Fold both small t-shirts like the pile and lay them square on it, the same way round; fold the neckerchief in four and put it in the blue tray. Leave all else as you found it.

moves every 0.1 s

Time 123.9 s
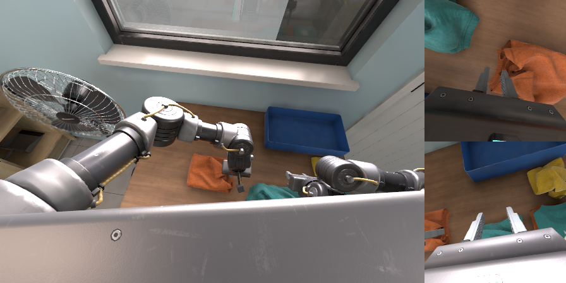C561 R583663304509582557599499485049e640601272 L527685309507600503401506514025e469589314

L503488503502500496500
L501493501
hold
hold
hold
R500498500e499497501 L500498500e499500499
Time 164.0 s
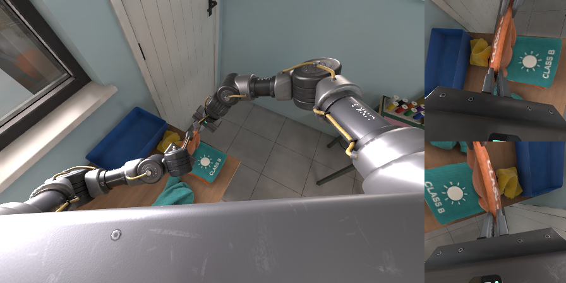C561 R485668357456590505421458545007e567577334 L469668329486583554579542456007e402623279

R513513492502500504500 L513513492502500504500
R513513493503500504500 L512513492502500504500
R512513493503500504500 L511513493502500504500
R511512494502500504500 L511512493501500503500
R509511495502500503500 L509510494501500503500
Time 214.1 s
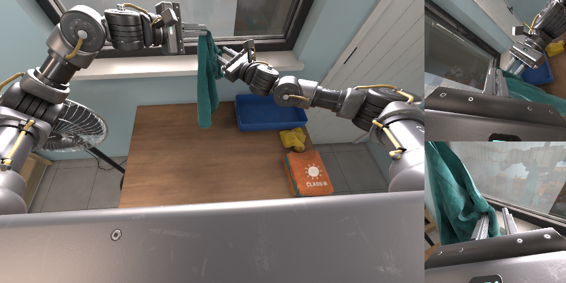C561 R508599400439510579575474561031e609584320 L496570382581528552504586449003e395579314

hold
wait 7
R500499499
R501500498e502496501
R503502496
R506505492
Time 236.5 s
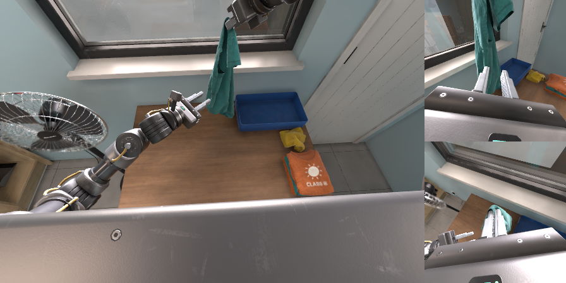C561 R514570388457571556577496564003e601518327 L495617361563520575570527434027e403627272

R498500499500513500500e484488502 L504518498492491492500
R498500499500512499500 L504517497492491492500
R498499499500512499500 L504517497492491493500
R498500499500512500500 L505517498492492494500
R498499500501511500500 L505516499493493494500
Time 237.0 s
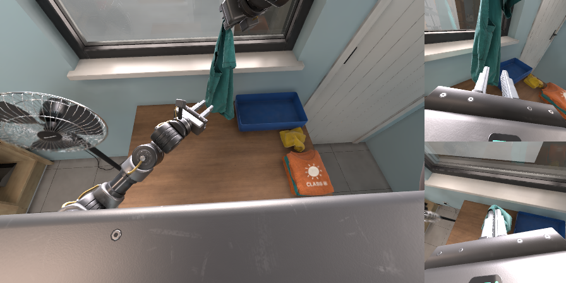C561 R513570388470571564588496547003e593513328 L498626360555523580581509442027e413634264

R499500500501509500500 L504513499494494495500
R498500500500507500500 L503511499495495496500
R499500500500506500500 L502508499496496497500
L502506499498497498500
R500500500500502500500 L501503499499498499500
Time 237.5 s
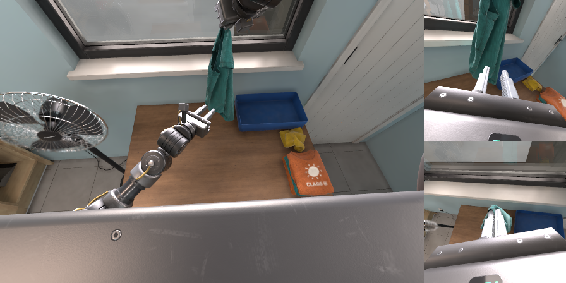C561 R512570388476570567593495538003e587511329 L499631359550526583585500448027e420637259

hold
hold
L500500500
R499499499 L500500500
hold
hold
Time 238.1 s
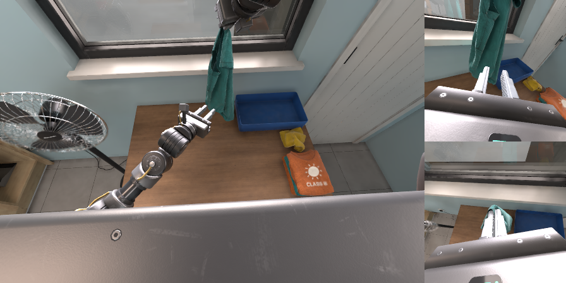C561 R512570388477571567593495537003e587511329 L499631359550526583586500448027e421637259

hold
hold
hold
R500500500
hold
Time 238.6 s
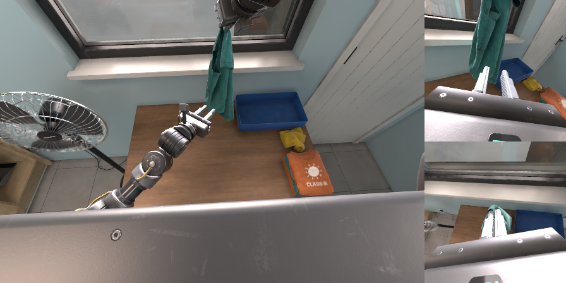C561 R512570388477571567593495537003e587511329 L499631359550526583586500448027e421637259

hold
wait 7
L498500503500498499500
L496501507501496499503
L495502512502494499500
L494502515502492499500e513501501
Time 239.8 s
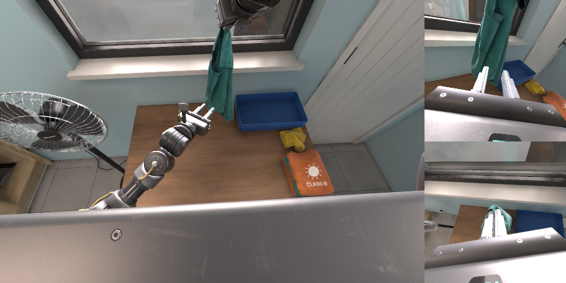C561 R512570388477571567593495537003e587511329 L498631362546524585588500452030e423638258

L495502517502491499500
L496502518503491499500
L497503519503491499500
L498503519503491499500
L501503518502492499500
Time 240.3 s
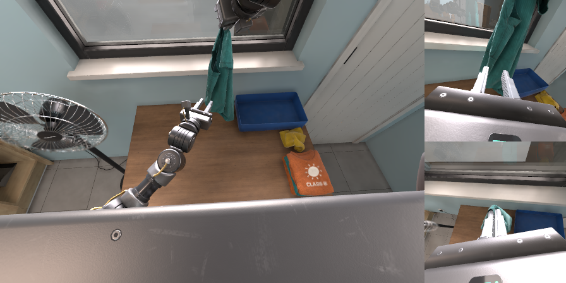C561 R512570388477571567593495537003e587511329 L496633371533519592594500466030e432638260

L503503517501494499500
L504502514501496500500
L503501509501497500500
L503500504
hold
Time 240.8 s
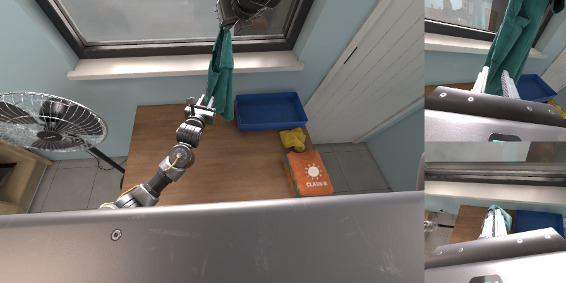C561 R512570388477571567593495537003e587511329 L497634377527517595596500473030e439638263

L500500500
hold
hold
hold
L500499505
L501499509
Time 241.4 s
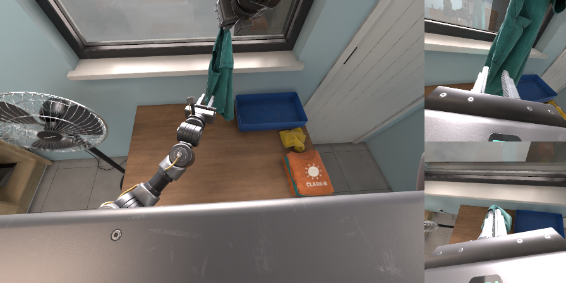C561 R512570388477571567593495537003e587511329 L497634379527517595596500473030e440637264

L503500513
L503500514
L503501512
L503501510
L502501506
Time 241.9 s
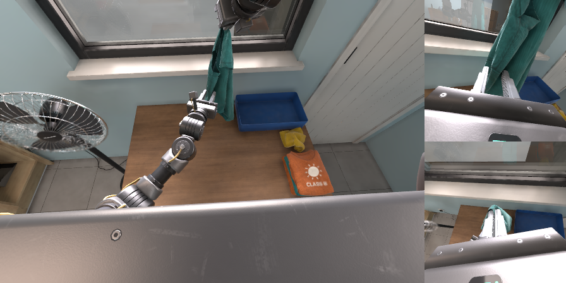C561 R512570388477571567593495537003e587511329 L499634385527517595596500473030e442636269

L501500503500500500494
hold
L501500501500500500488
hold
hold
L501500500
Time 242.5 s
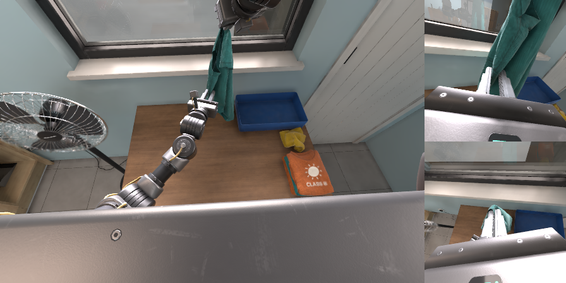C561 R512570388477571567593495537003e587511329 L499635385527517595596500473018e442635270

L501500499500500500495
L501499499
hold
hold
L500500500500500500496
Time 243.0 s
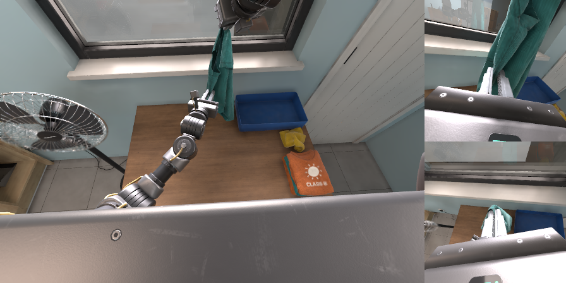C561 R512570388477571567593495537003e587511329 L500634385527517595596500473007e443635270

L501500500
hold
hold
L500500499500500500497
hold
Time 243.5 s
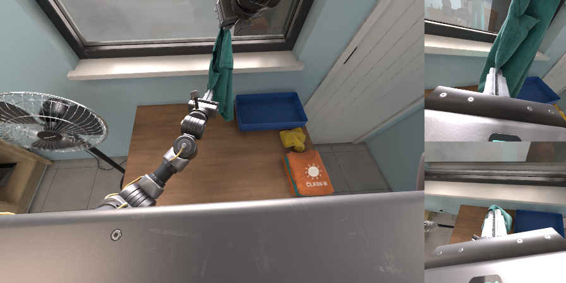C561 R512570388477571567593495537003e587511329 L500635385527518595596500473003e443635270

hold
hold
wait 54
L499499500
R500500500501499499500 L497499499500501502500
R500500500502498498500 L495498497501502503500
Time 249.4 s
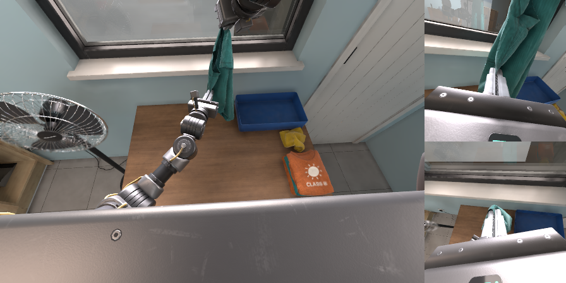C561 R512570388477570567592495538003e587511329 L499634385527518595596500473003e442635270

R500500500502496497500 L493497496501503505500
R500499500503494496500 L489497495501503507500
R500499501504493495500 L487494495501504508500
R500500502506492494500 L484494494501506510500
R499501502506491493500 L482492494502507511500
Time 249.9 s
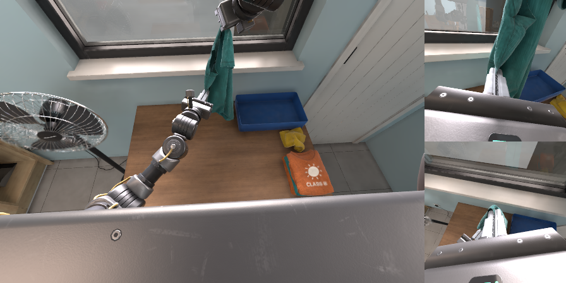C561 R512570389475568569587485546003e588512329 L494632383531520593593513466003e433635270

R499501502506490492500 L480491495502507512500
R499500502506489492500 L480490496502507513500
R500501502507489492500 L480489497502507513500
R500501502507489492500 L480488497502507513500
R501501503507489492500e506500498 L480488498502507513500e464486511
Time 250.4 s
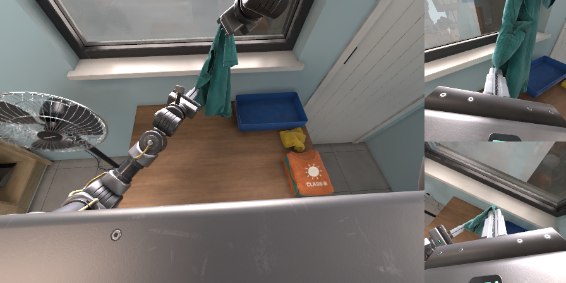C561 R512571390471564571574468559003e591513329 L484627380537524590583534456003e416632272

R500501503506489492500 L479487500502507513500
R499502503506489492500 L478486502502507512500
R499504503507489492500 L478484503502507512500
R500505504507489492500 L479484504502507513500
R501505504507489493500 L479483505502507513500
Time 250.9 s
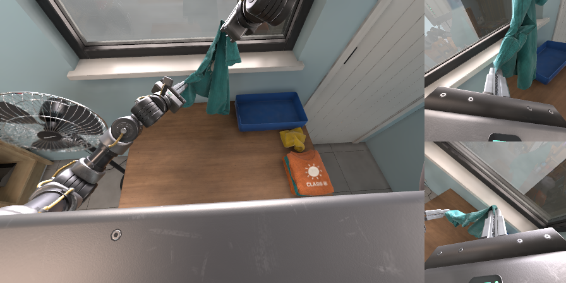C561 R511572392466560572556451567003e594515328 L473620381541530586568553449003e399622279

R501505504506489493500 L479482506501507513500
R500507504506489492500 L479481506501507513500
R500507505507490492500 L479481507502507513500
R500508505507490492500 L479481507502508513500
R500507504507489492500 L481481507501507512500
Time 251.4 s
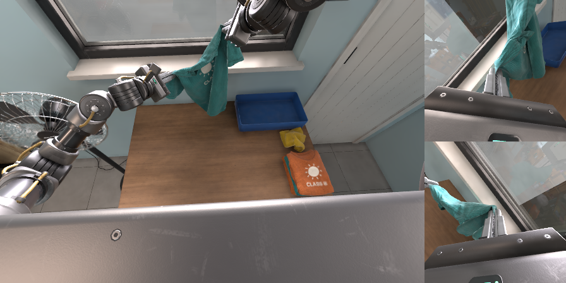C561 R512576394461557572536437569003e598519329 L462610384544537582547568444003e387608287

R499508504506489492500 L483481507501507512500
R500509504506489493500e505505500 L484481507502507513500
R500509504506489493500e505506500 L485481507502507513500
R500510503507489492500e505507500 L484481508502507513500
R500511503507489492500 L485481508501507513500
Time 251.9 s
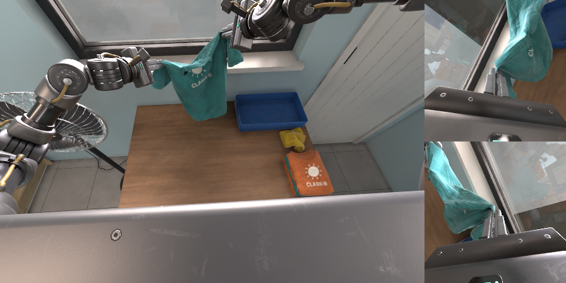C561 R511580396455555570513426566003e600522329 L454601388544545578524578442003e380594294

R500512504506489492500 L486480509501507513500
R500513504506490493500 L488480509502507512500
R500512503506491494500 L491483508502506511500
R500510503505492494500 L492485507501505510500
R500509502504493495500 L493487506501504508500
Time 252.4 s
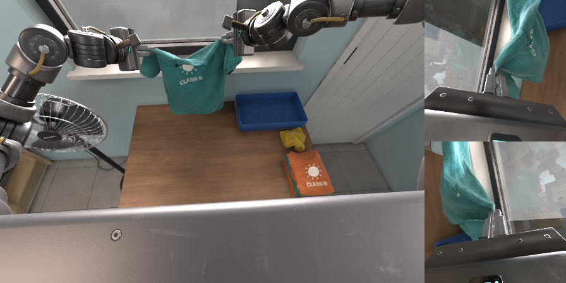C561 R511586398450554568493419559003e602527329 L448592392543551574502582442003e378582301

R500507501503495496500 L494489505501503506500
R500504501502497498500 L496493503500502504500
R500502501501498499500 L498495502500501502500
hold
L500499500500500501500
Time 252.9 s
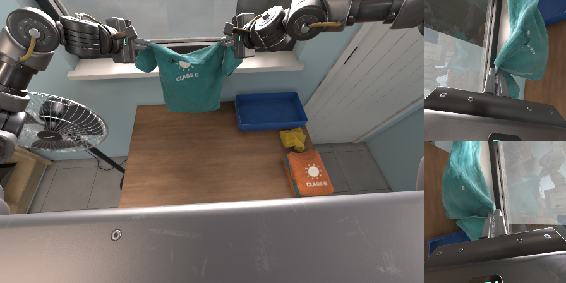C561 R511589399448554566486418556003e602528330 L446589394542554573495582443003e378577303

L500500499
R500500499
hold
hold
hold
